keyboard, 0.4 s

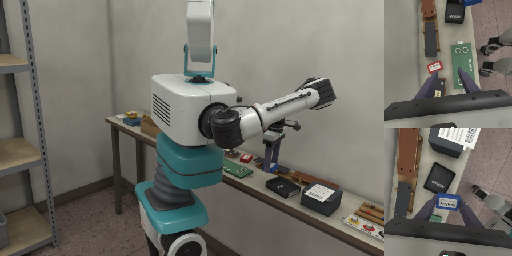R 360 600 1208, 1 100 0, -59 0 -80, 69. L 243 588 1478, 27 94 -22, -66 1 -75, 64. Base. Camera 1518, 1 34 94, 100 -4 0

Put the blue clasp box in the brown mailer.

R> x4 L> d26 f9 w10 q5 z40
